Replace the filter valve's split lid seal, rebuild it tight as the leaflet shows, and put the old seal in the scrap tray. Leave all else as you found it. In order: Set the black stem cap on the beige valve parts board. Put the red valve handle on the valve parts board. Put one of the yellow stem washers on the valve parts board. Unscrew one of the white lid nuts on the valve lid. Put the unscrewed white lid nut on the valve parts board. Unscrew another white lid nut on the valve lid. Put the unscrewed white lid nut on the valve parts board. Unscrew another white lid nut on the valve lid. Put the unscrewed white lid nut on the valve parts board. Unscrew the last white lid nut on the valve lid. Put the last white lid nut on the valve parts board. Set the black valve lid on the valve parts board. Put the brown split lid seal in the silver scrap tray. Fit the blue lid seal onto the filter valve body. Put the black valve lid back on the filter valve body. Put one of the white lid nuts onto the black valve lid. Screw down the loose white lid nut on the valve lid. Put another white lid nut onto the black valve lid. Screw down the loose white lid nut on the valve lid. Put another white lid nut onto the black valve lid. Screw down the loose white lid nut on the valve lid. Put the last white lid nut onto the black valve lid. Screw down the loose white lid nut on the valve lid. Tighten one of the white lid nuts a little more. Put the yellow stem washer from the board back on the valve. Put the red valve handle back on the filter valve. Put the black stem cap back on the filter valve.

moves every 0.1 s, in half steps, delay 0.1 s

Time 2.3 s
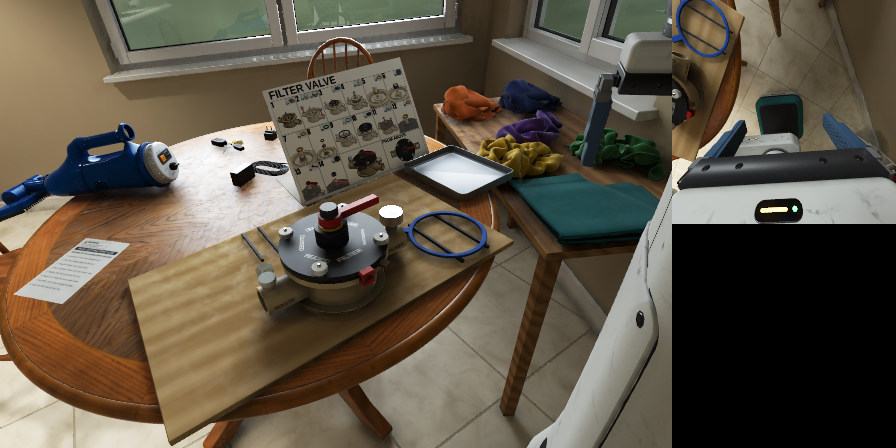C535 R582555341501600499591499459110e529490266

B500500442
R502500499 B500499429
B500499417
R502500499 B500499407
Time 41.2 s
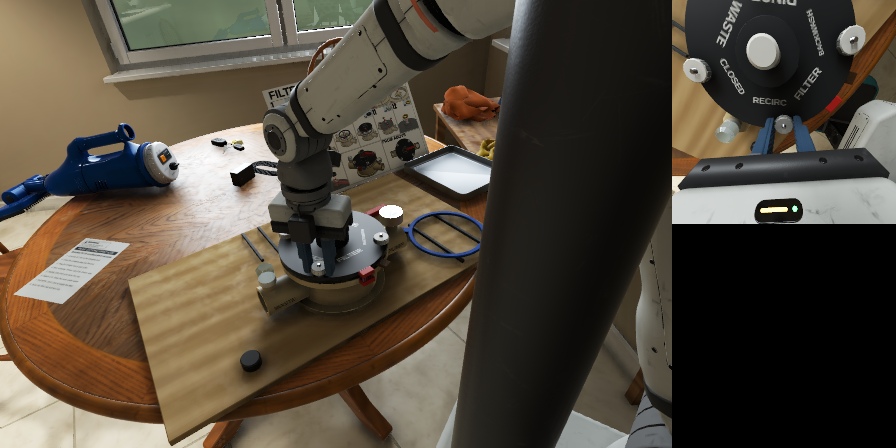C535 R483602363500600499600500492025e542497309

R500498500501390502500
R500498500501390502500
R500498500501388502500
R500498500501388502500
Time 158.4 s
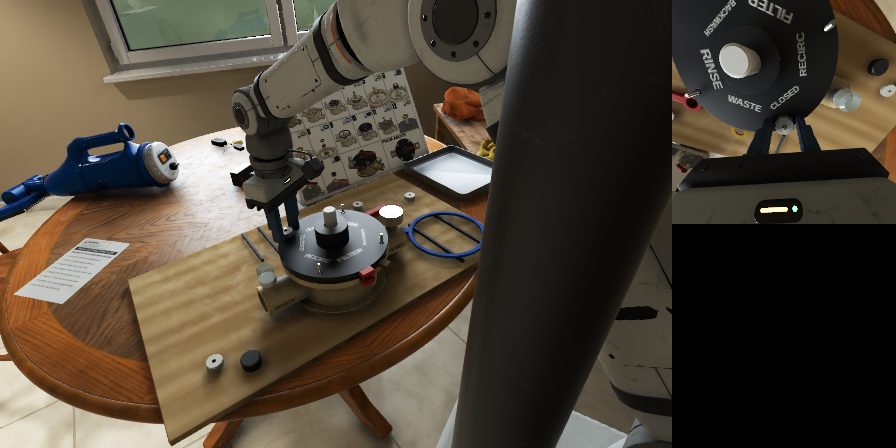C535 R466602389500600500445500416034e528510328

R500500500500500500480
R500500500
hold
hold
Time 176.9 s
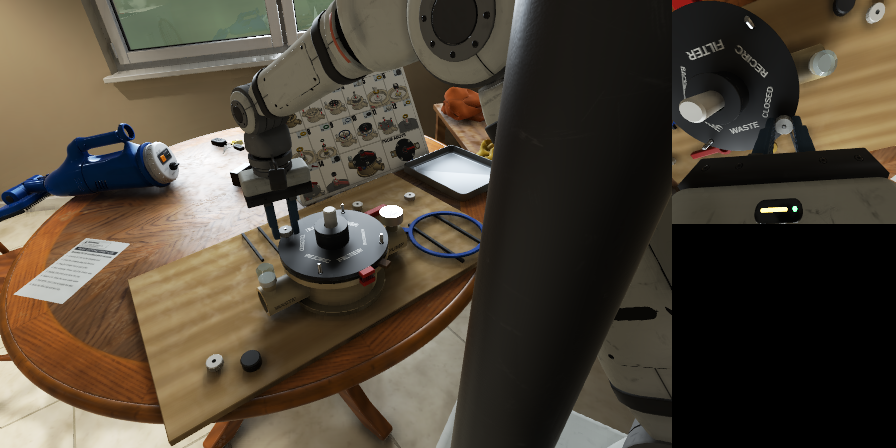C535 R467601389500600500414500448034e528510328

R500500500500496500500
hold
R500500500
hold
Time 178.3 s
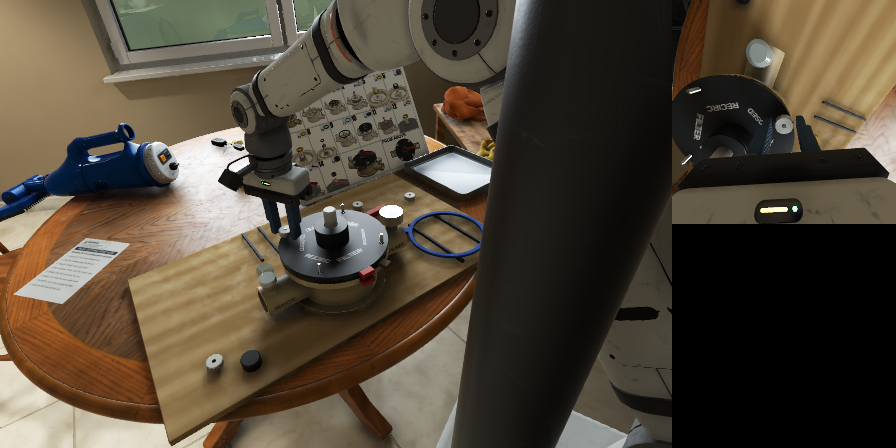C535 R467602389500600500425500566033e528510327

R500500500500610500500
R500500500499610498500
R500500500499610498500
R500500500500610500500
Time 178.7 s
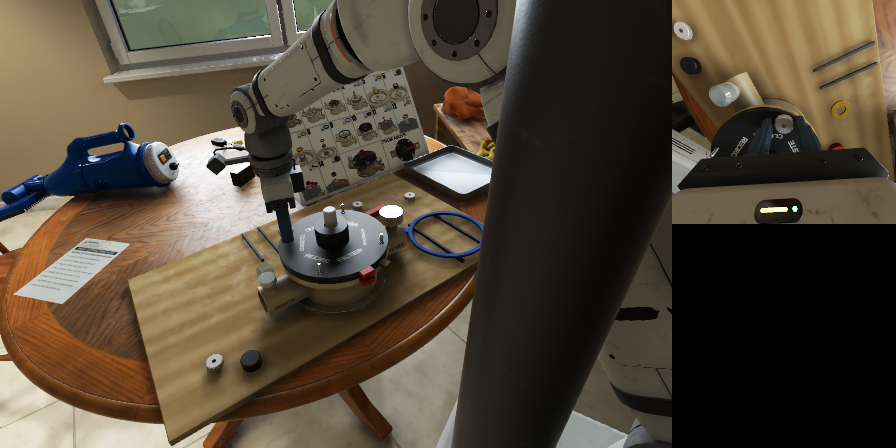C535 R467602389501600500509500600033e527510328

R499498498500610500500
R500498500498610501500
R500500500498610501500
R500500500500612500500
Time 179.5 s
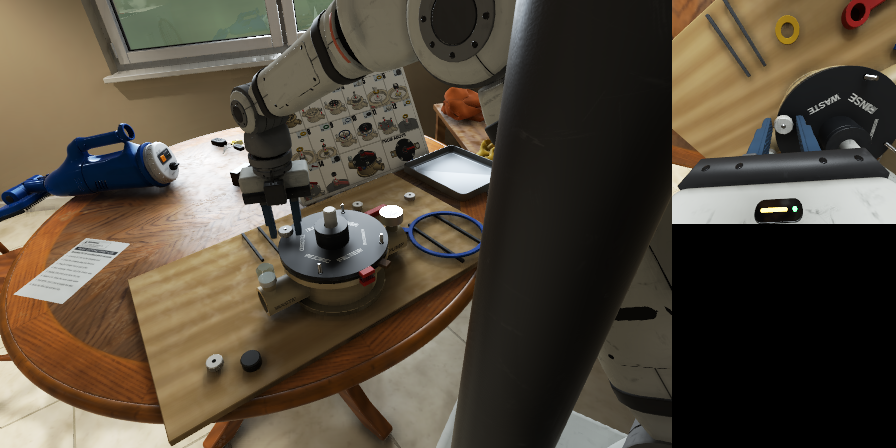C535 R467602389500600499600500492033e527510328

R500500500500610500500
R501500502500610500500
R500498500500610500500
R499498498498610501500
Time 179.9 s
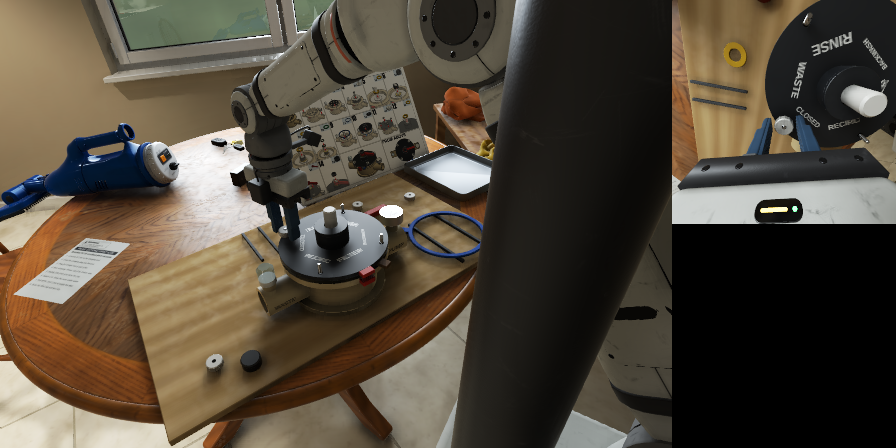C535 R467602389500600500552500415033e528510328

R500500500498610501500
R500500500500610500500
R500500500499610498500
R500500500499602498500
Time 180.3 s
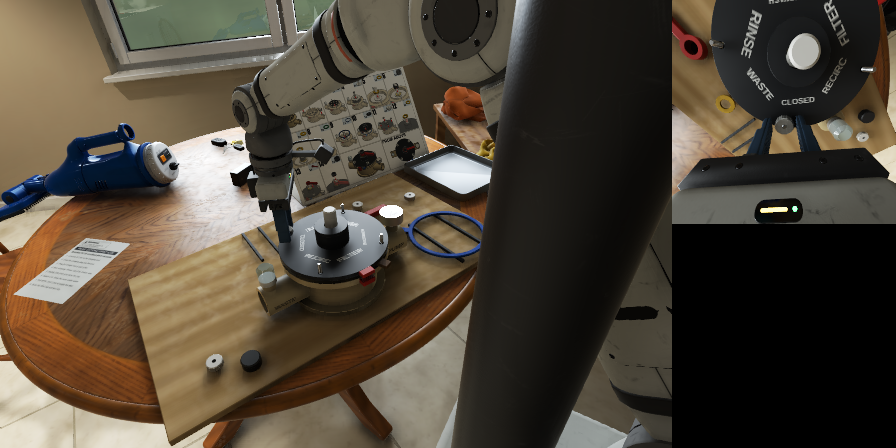C535 R466602389500600500472500404033e528510328

R500500500500564500500
R502498499500524500500
R502498499500504500500
R500500500500500500480
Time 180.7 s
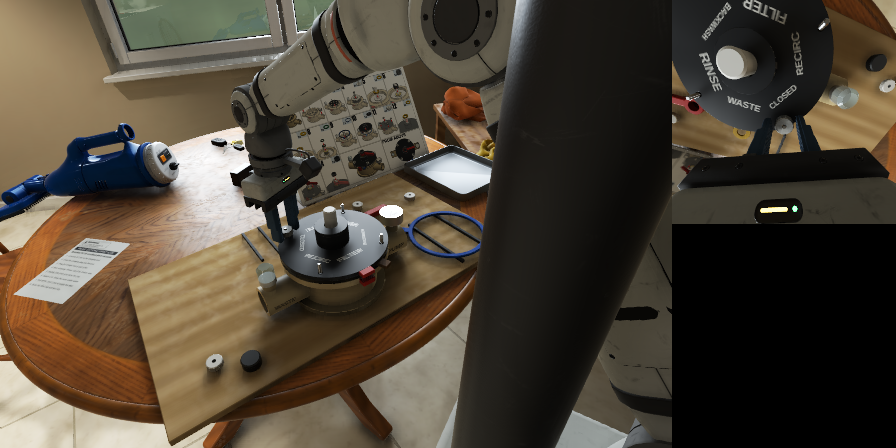C535 R467601389500600500445500416033e528510327

hold
hold
hold
hold
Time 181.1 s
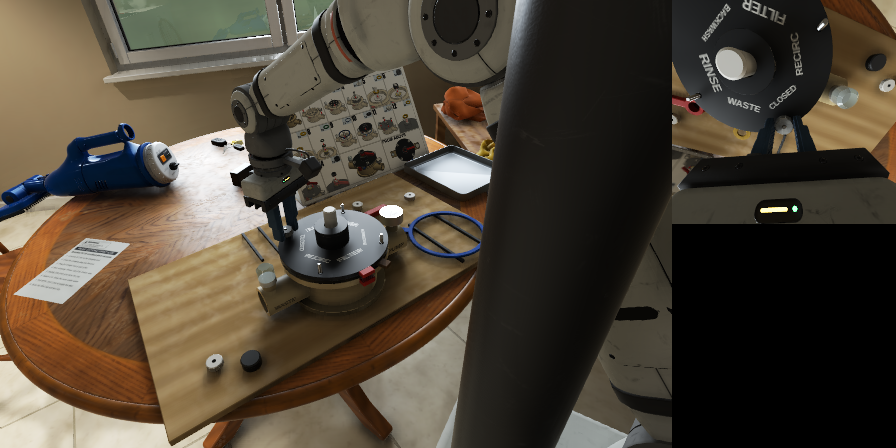C535 R467602389500600500445500416025e528510327

hold
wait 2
R500500500500456500500
R500500500501412502500
R500500500501396502500
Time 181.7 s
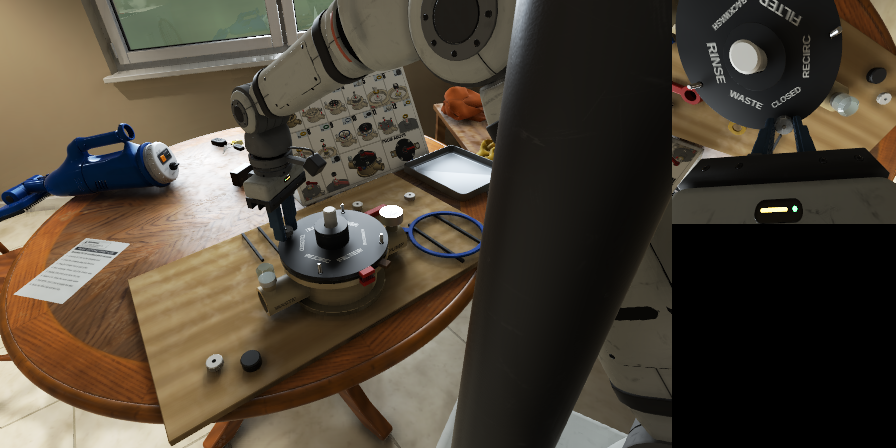C535 R467602389500600500475500403025e528510327

R500500500500396500500
R500500500500396500500
R500500500501396502500
R500500500501396502500
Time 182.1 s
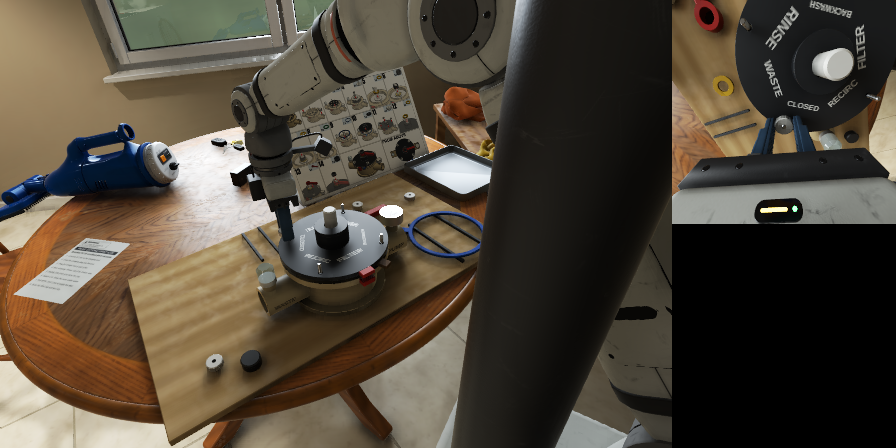C535 R467602389500600499559499419025e528510328

R500500500503396501500
R500500500503396501500
R500500500501398502500
R502500499501398502500
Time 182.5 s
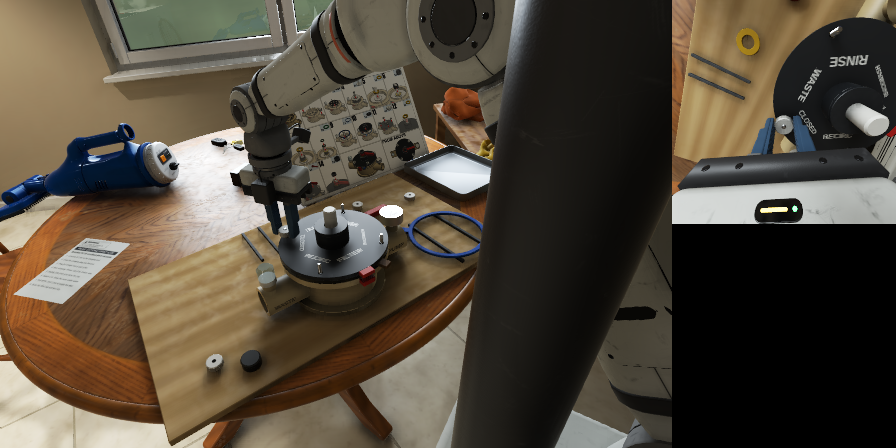C535 R466601389501600500599499484025e527510328

R502500499501396502500
R502500499501396502500
R502500499501396502500
R502500499501396502500
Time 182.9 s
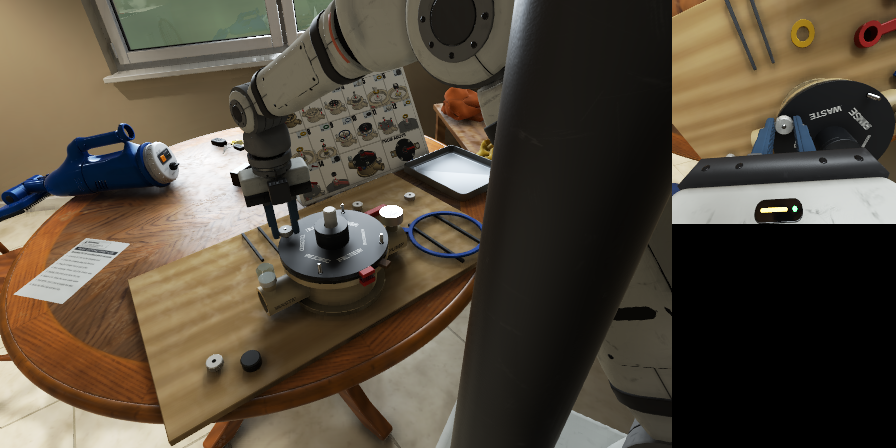C535 R466601389501600500586499551025e527510328

R502500499500396500500
R502500499500396500500
R502500499500396500500
R502500499500396500500
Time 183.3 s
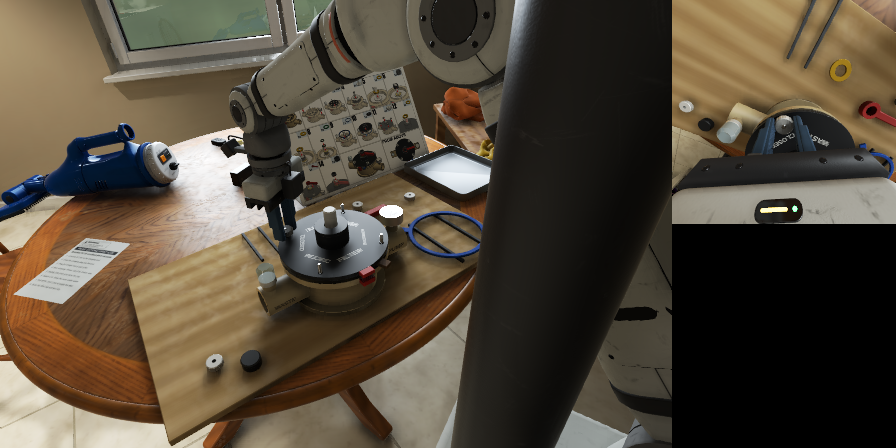C535 R466601389500600500525500597025e527510327

R503500501500396500500
R503500501500396500500
R503500501501404502500
R503496501500440500500
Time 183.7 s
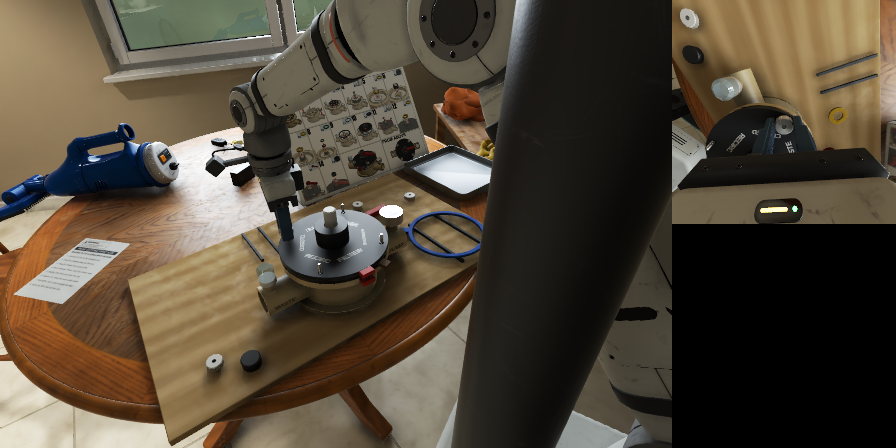C535 R466601389500600500451500587025e528510327

R503492501
hold
hold
hold
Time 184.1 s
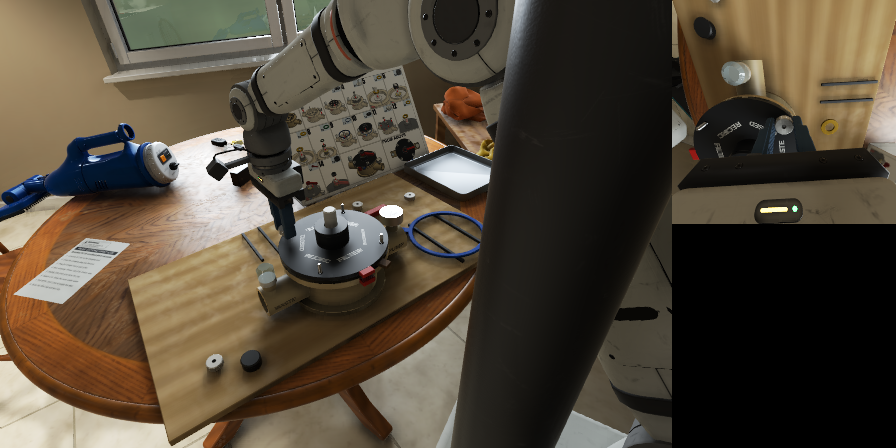C535 R466601389500600500443500582025e528510327

R501484502
R500466500
R493446490501506502500
R481440478501512502500
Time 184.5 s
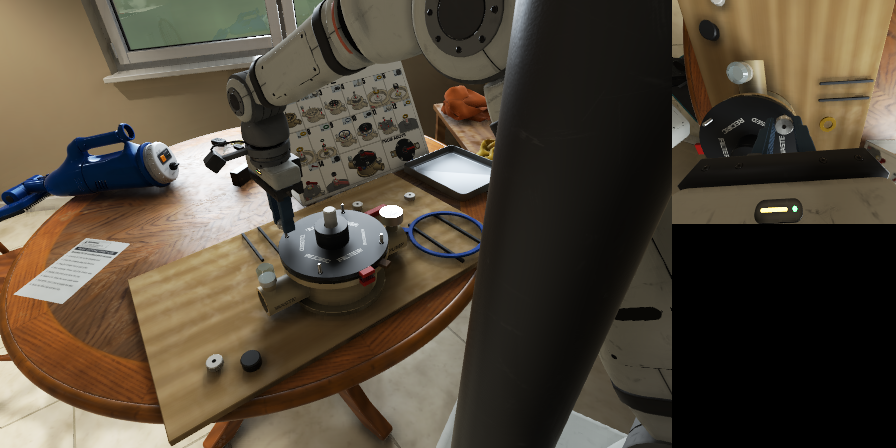C535 R466594388500600500444500583025e529509326

R462464455500522500500
R445498436499532498500
R438516427499534498500
R440524426500534500500
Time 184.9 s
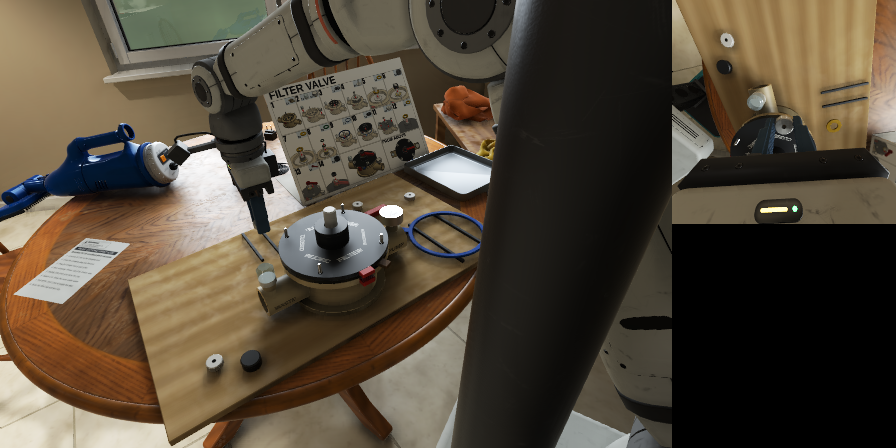C535 R456591376501600500463500593025e525508320

R442530429498536501500
R442536429498536501500
R442540431500534500500
R445542432500534500500
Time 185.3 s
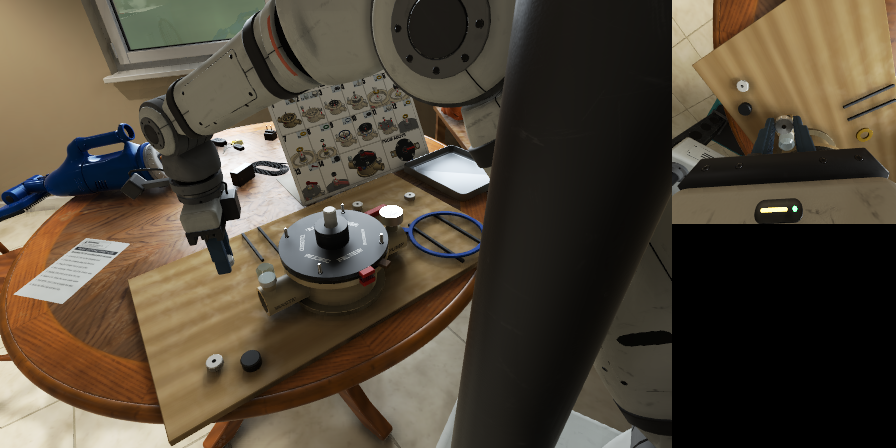C535 R441600358501600501492499600025e518510315

R447548435498536501500
R449554439498536501500
R452560444500534500500
R457568450500534500500
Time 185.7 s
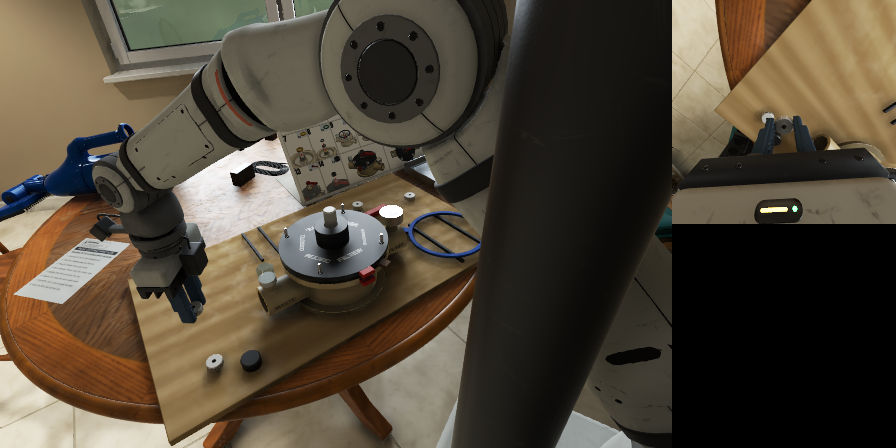C535 R432610347501600500516499599025e509515312

R471574463498532501500
R483572477499528503500
R492554489501518502500
R498536496500510500500
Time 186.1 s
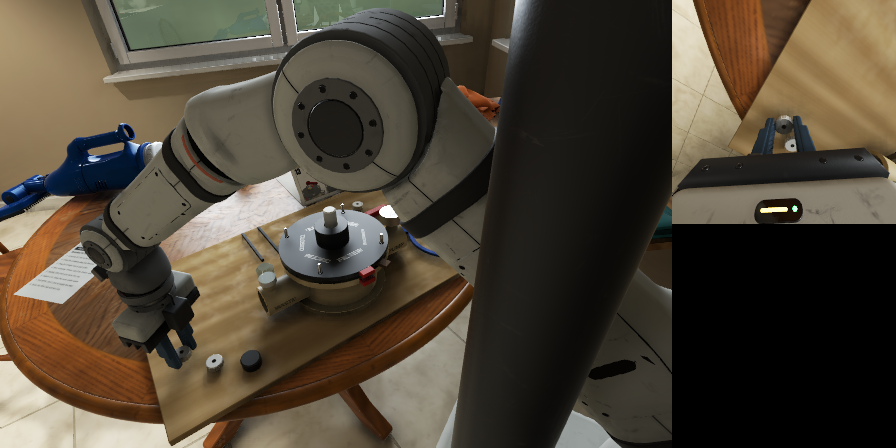C535 R427625341500600500535500594025e502521312

R502518499
hold
hold
R501502502500500500514
R501502502500500500511
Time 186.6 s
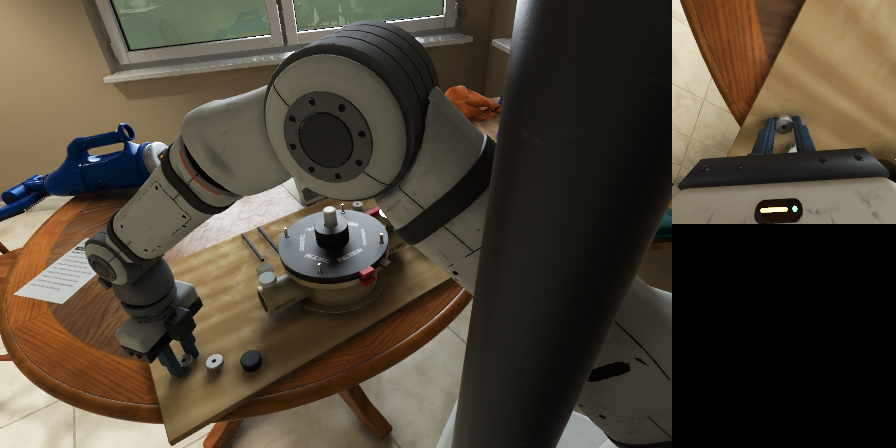C535 R427627341500600500537500593025e501522312

hold
hold
hold
hold
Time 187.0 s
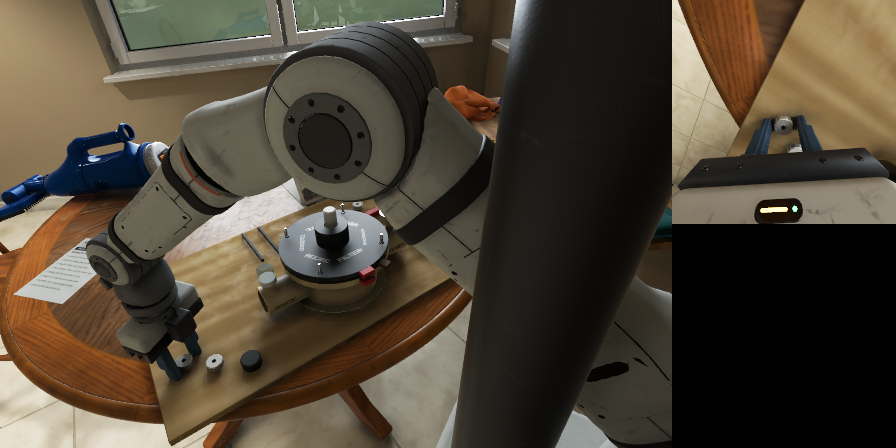C535 R427628341500600500537500593036e501522312

R500500500
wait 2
R500472500500504500540
R504442503500508500540
R517418511500512500540
R529408521500514500534
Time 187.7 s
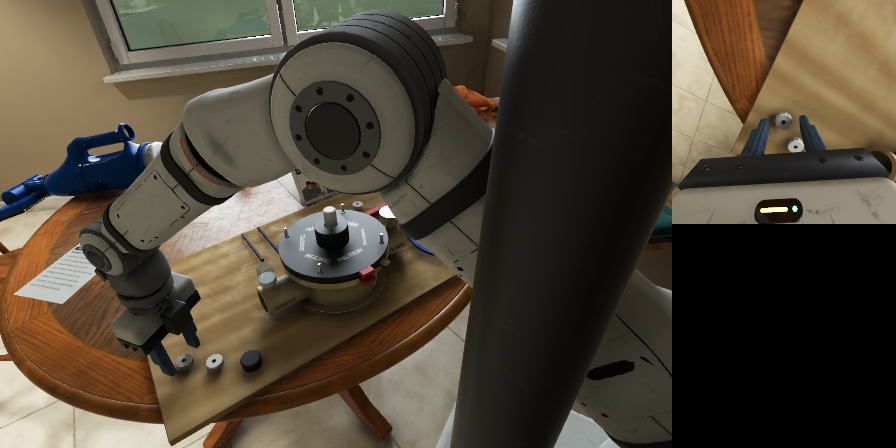C535 R429617342500600500542500591057e506518311

R545408533500516500500
R558418539499516498500
R568430547499516498500
R574438553500516500500
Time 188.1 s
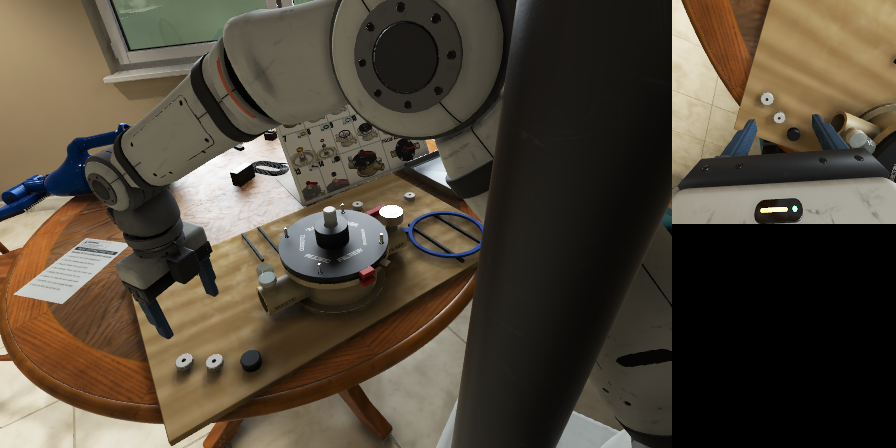C535 R438600349500600500551500586082e518509311

R578446556500516500500
R580452557499516498500
R584460559501518497500
R587464560502518499500
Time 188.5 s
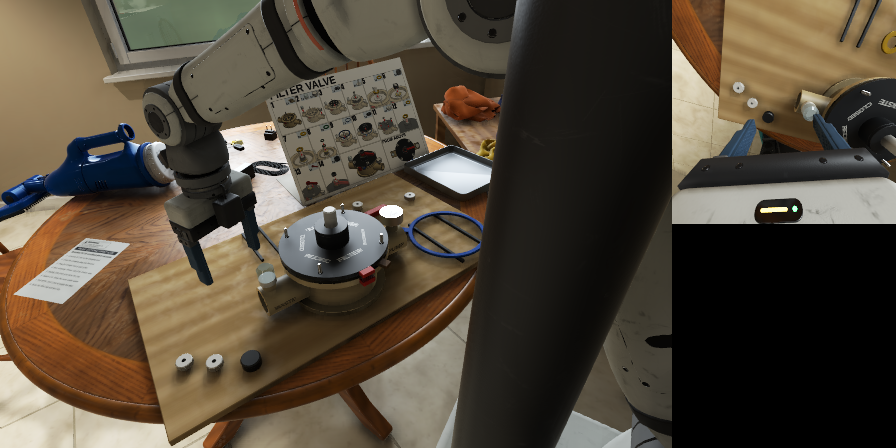C535 R458588363500600500563500577082e530502312

R587470560500516500500
R588476562500516500500
R589486564502516499500
R587494560501516497500
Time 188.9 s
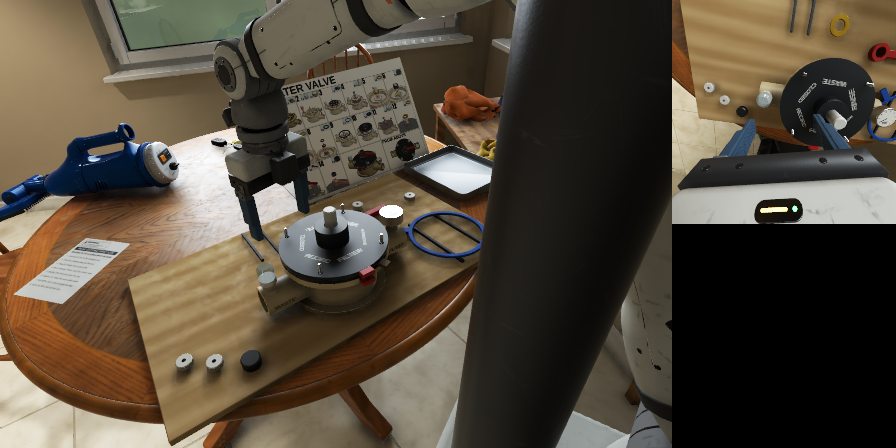C535 R475583375500600500571501570082e541499314

R568508547499512498500
R545520533500510500500
R522516515
hold
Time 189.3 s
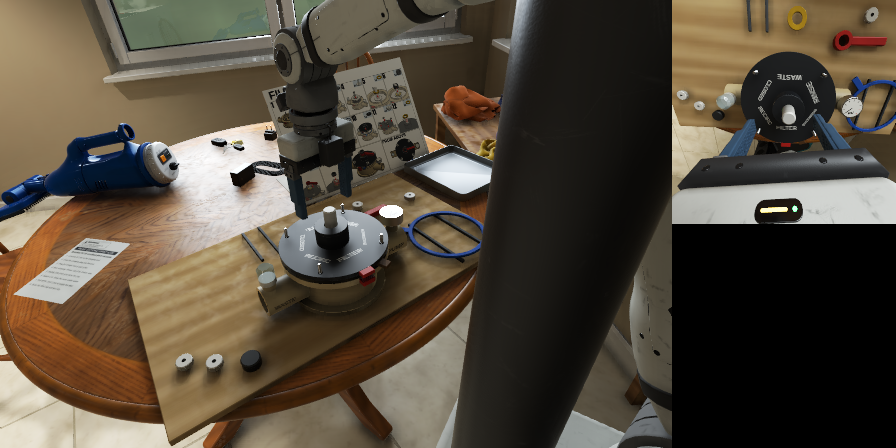C535 R488585384500600500577501563082e544499316

hold
hold
R500510500
R501522502
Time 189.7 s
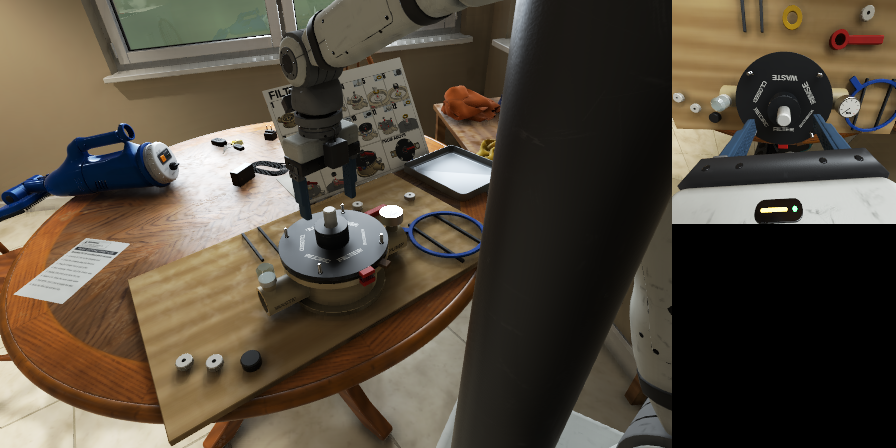C535 R488586384500600500577500563082e544499316

R501534502
R500542500
R500546500
R500546500
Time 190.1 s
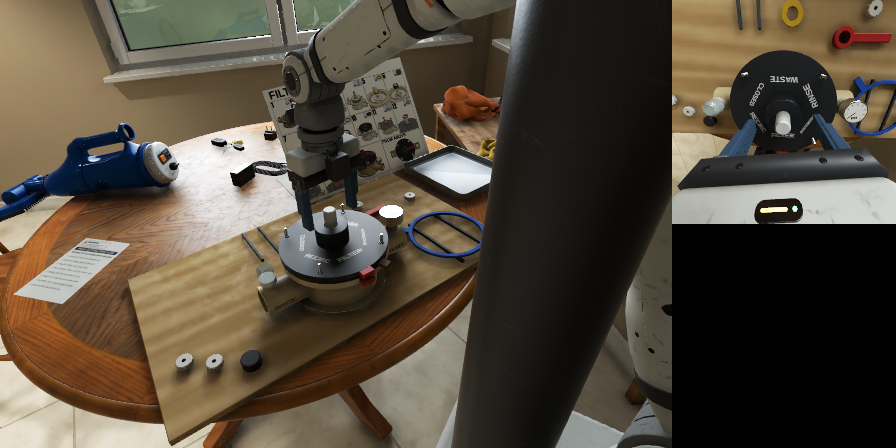C535 R488595384500600500577500563082e542500319

R500536500
R502524499
R500510500
R500502500
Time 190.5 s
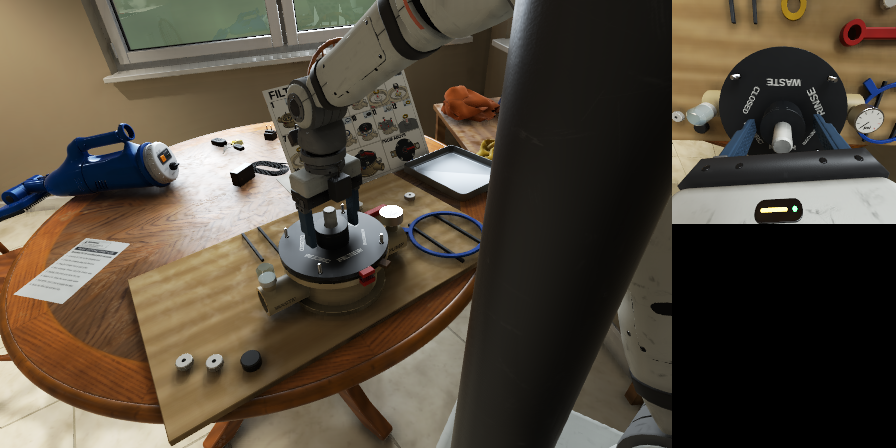C535 R488601384500600500577500563082e541501320

hold
R500498500500500500466
R500500500
hold
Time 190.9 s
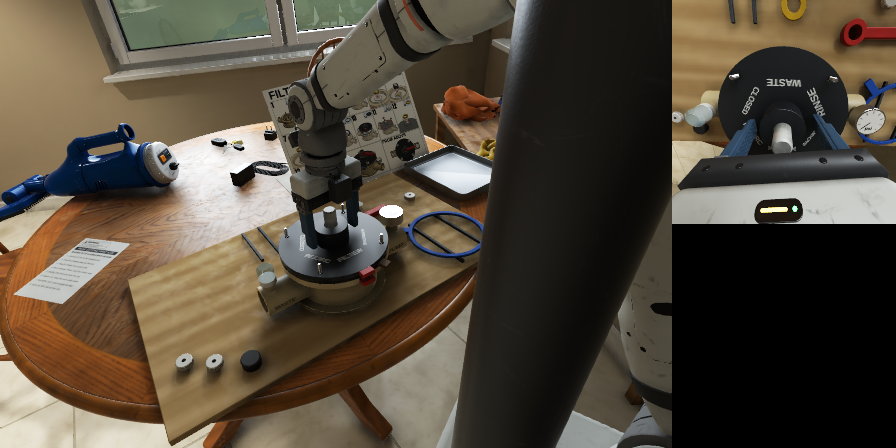C535 R488601384500600500577500563067e541501320

hold
hold
hold
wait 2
R502484499
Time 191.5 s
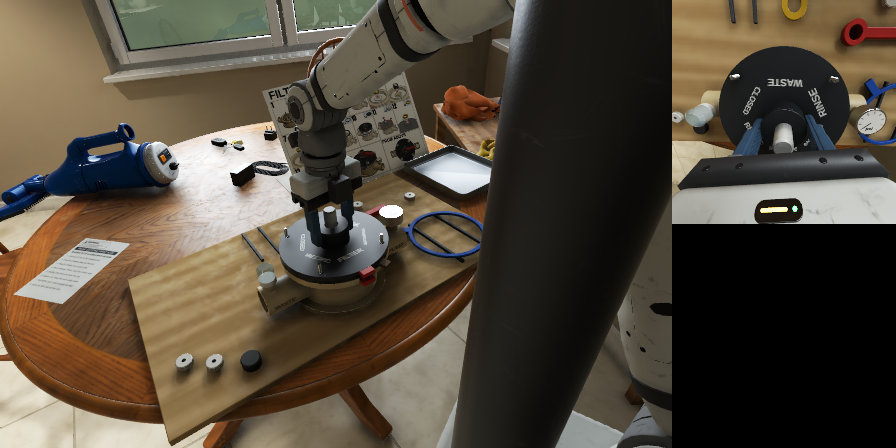C535 R488601384500600500577500564058e541501320

R500470500
R500460500
R500454500
R501436502
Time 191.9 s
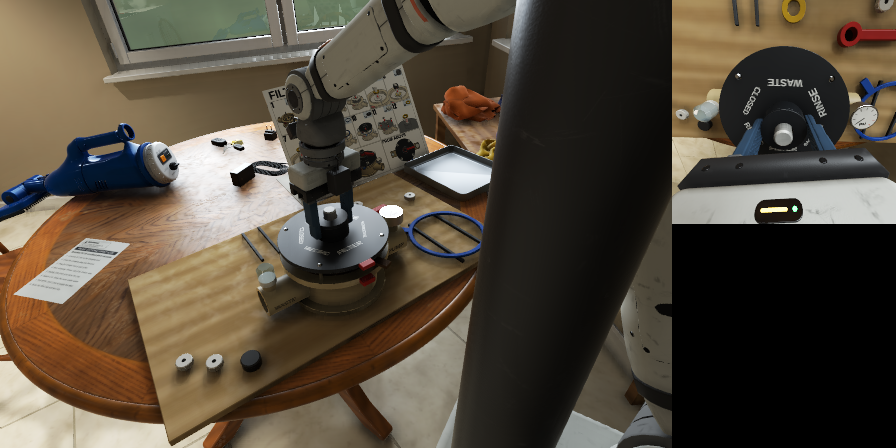C535 R488594384500600500577500563058e542500318

R498416501
R496404500
R486402499
R453422498
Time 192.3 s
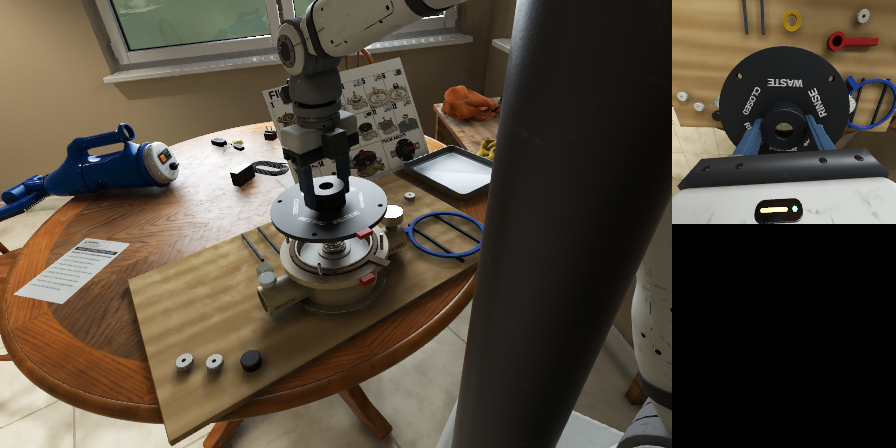C535 R487574384500600500577500563058e545498314

R418452496
R398486496
R395510495500500500500
R397528494
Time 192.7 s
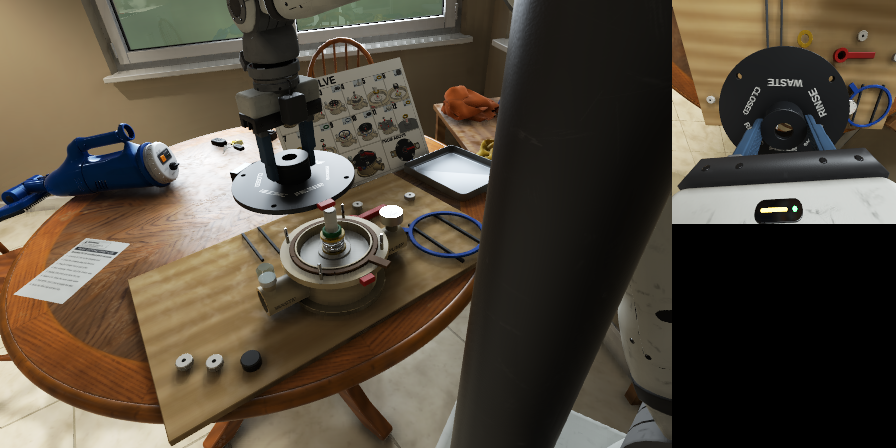C535 R467569383501600500578499563058e533504319

R398540496
R404550495
R410558494
R418566494
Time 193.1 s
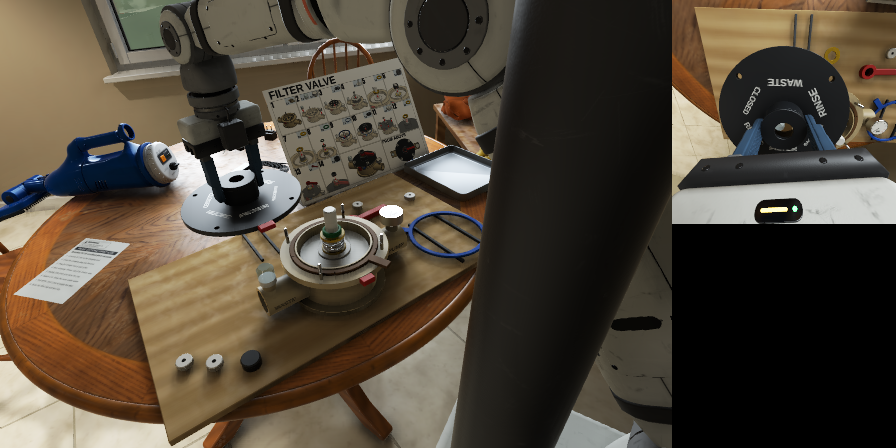C535 R446579382501600500578499563058e518514325

R423574496
R433584497
R443590499
R454596500
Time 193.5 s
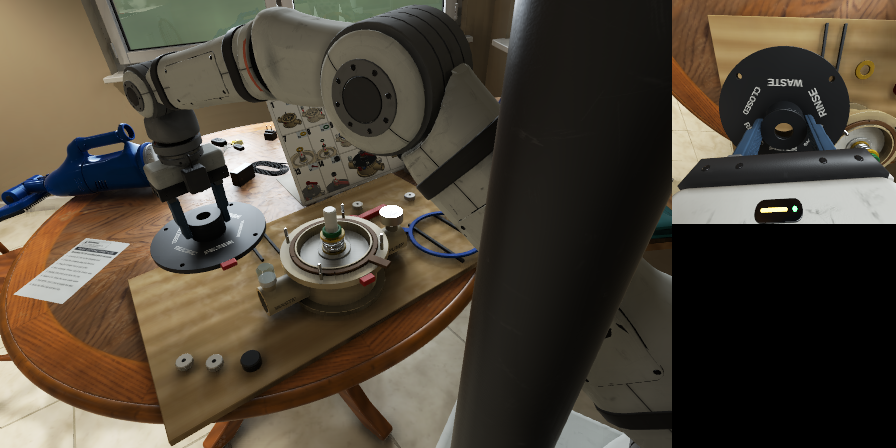C535 R432595381501600500578499563058e506527329

R465600498
R478596498
R490586499
R497562499
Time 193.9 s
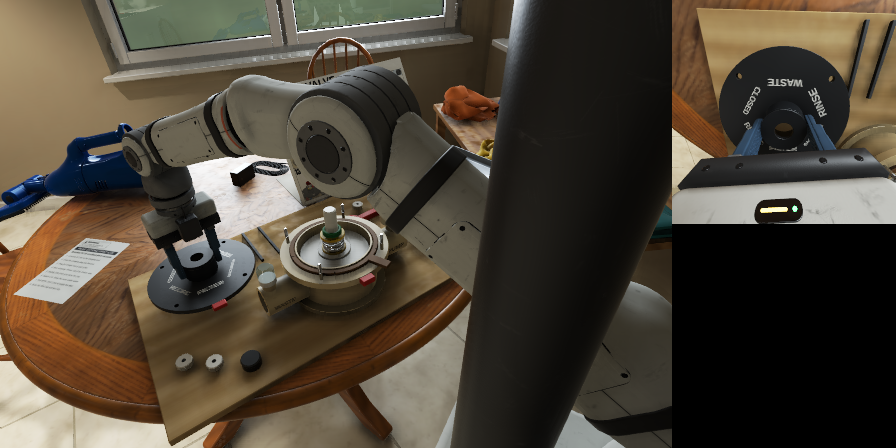C535 R425618381500600500577500563058e500536332

R500540500
R500516500
R502504499
hold
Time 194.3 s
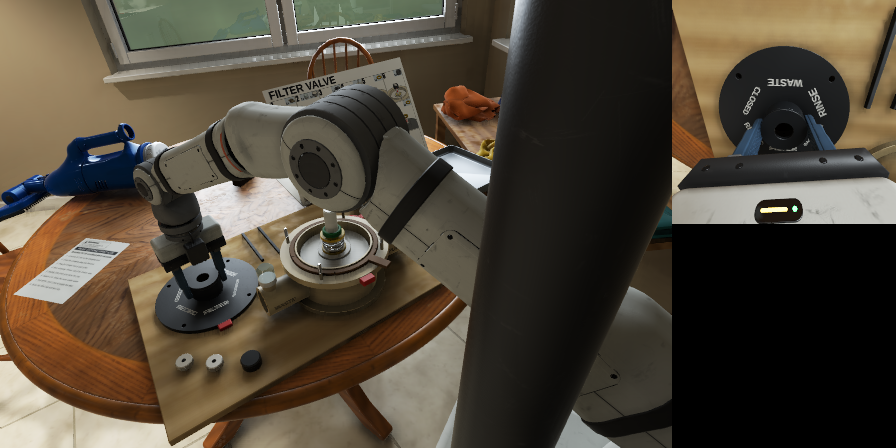C535 R425624381500600500577500563058e499537332

hold
R500502500500500500514
R500502500500500500512
hold
hold
